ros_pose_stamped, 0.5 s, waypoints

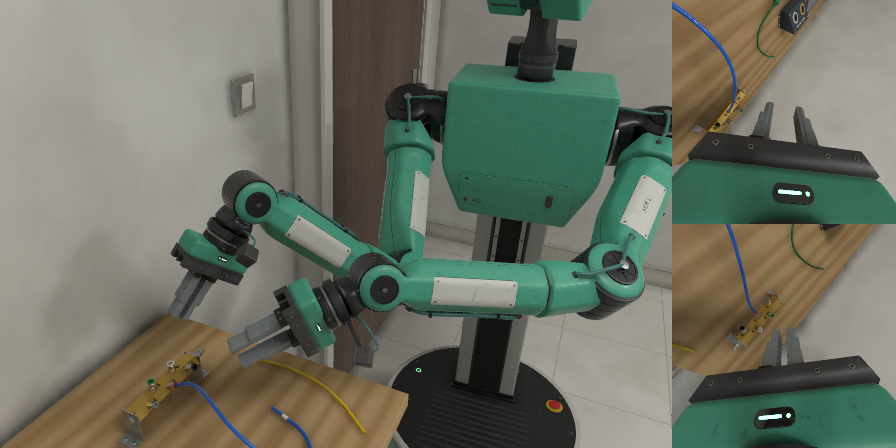R 711 -446 204, 52 -36 -78, 68 -39 63, 9. L 774 -297 220, 60 -72 -35, 39 -11 91, 31. Camera 1265 35 721, -82 -33 -47, -37 93 0
right_pose: {position: {x: 0.7113, y: -0.4464, z: 0.2042}, orientation: {x: 0.820, y: 0.465, z: 0.143, w: 0.301}}
right_gripper: {position: 0.0088}
left_pose: {position: {x: 0.7744, y: -0.2966, z: 0.2197}, orientation: {x: 0.734, y: 0.367, z: 0.134, w: 0.556}}
left_gripper: {position: 0.0306}

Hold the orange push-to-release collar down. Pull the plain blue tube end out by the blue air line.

right_pose: {position: {x: 0.7116, y: -0.4462, z: 0.1036}, orientation: {x: 0.820, y: 0.465, z: 0.143, w: 0.301}}
right_gripper: {position: 0.0094}
left_pose: {position: {x: 0.7748, y: -0.2965, z: 0.1183}, orientation: {x: 0.734, y: 0.367, z: 0.134, w: 0.555}}
